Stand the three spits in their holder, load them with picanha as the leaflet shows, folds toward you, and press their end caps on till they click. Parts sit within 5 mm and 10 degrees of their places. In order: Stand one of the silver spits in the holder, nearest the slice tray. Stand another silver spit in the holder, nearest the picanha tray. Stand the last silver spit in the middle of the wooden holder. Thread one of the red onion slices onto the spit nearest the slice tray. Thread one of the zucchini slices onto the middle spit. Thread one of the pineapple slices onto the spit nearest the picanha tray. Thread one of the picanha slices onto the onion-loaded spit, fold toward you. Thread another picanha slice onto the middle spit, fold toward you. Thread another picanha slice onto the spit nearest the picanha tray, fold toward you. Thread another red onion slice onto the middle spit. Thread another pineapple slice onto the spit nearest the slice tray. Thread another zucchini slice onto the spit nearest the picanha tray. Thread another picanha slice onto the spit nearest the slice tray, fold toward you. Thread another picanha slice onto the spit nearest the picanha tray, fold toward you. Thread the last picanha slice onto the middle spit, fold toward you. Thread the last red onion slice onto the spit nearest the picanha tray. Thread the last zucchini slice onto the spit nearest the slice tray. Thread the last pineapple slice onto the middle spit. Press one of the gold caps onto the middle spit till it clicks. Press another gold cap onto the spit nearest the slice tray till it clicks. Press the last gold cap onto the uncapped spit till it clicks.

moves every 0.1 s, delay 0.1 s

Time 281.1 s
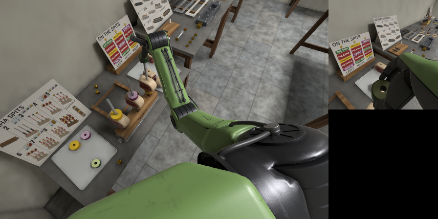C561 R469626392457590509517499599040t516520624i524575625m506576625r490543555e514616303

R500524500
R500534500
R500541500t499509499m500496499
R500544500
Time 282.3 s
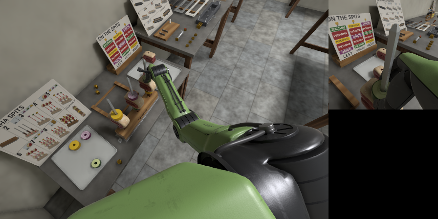C561 R469664392457590508516498599040t515521624i523575625m506576625r490543555e517622296

hold
Rt500508499
Rt500504500i500498500m500498500
Rt500499500i500501500m500501500
Rt500498500i500502500m500502500
Rt500497500i500503500m500503500
R500500501t500496500i500504500m500504500
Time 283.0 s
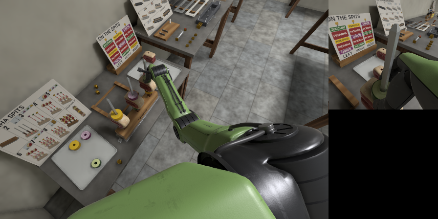C561 R469664392457590508516498599043t515519624i524576626m506577626r490543555e517622296

Rt500491500i500508500m500508500r500499503
Rt500489500i500509500m500508500r500497506
Rr500497507
Rr500498506
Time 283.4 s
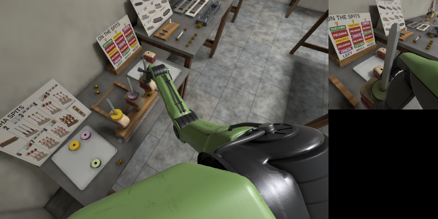C561 R469664392457590508516499599059t515511624i524584626m506585626r490542558e517622296

Rr500500505
hold
hold
R505493498500501500500
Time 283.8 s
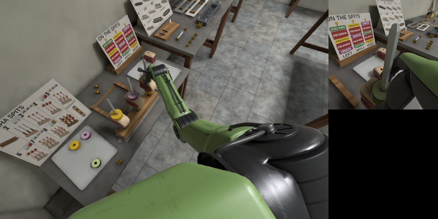C561 R469664392457590508516499599066t515506624i524587626m506587626r490540565e517622296

R513484497500503500500
R523482493498505499500
R532485487496507498500
R541494479493510497500
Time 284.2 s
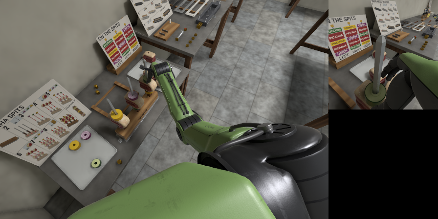C561 R475658391458590509520499598066t515506624i524587626m506587626r490540566e521623294

R549502471489512496500
R553505465488514495500
R553503461488515494500
R550500458488514493500
